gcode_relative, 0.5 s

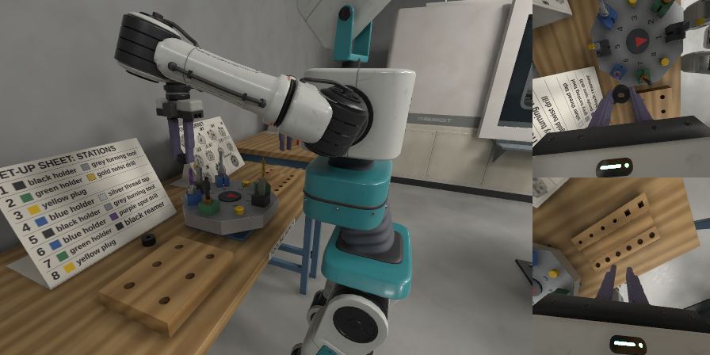R 361 -361 193, 0 0 -100, -58 -81 0, 24. L 500 105 248, 1 -1 -100, -100 2 -1, 37. Base. Camera -45 691 472, 40 -85 -35, -90 -43 2

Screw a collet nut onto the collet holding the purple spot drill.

T2 G91 G1 X4.1 Y-28.2 Z-15.3 A0.7 B0.6 C8.8 S0.4
